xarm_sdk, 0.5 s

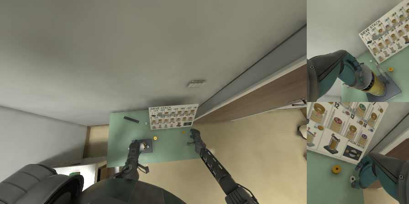R 373 -323 823, 5 0 -100, 100 -3 5, 29, tips 15 21 126, 23 76 128, 6 54 117, -10 41 66. L 149 107 1059, 1 0 -100, -94 -33 -1, 20, tips 16 -30 124, 24 -64 125, 7 -66 125, -11 -43 55. Base. Head 14 69. Camera 214 14 1847, 35 9 -93, 25 -97 0
right.set_servo_cartesian([372.8, -323.1, 823.1, 177.2, -0.3, 88.5])
right.set_gripper_position(255)
right.move_thumb(14.6, 20.9, 126.3)
right.move_index(23.1, 75.8, 127.8)
right.move_middle(5.5, 53.6, 117.1)
right.move_ring(-10.0, 40.6, 65.6)
left.set_servo_cartesian([148.7, 107.3, 1059.0, -179.6, 0.0, -70.9])
left.set_gripper_position(178)
left.move_thumb(15.5, -30.1, 123.9)
left.move_index(24.0, -64.3, 125.3)
left.move_middle(6.6, -66.0, 124.6)
left.move_ring(-10.7, -42.8, 55.4)
base.move(0.0, 0.0, 0.0)
head.move(14.2, 68.8)

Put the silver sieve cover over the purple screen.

right.set_servo_cartesian([372.8, -323.0, 823.1, 177.2, -0.3, 88.5])
right.set_gripper_position(623)
right.move_thumb(15.5, -11.9, 122.9)
right.move_index(15.1, 106.1, 123.3)
right.move_middle(5.7, 43.5, 74.1)
right.move_ring(-9.9, 40.2, 65.0)
left.set_servo_cartesian([148.6, 107.3, 1059.2, -179.6, 0.0, -70.9])
left.set_gripper_position(47)
left.move_thumb(17.2, -46.1, 118.7)
left.move_index(22.5, -55.4, 122.8)
left.move_middle(6.3, -57.8, 121.7)
left.move_ring(-10.8, -42.8, 55.4)
base.move(0.0, 0.2, 0.0)
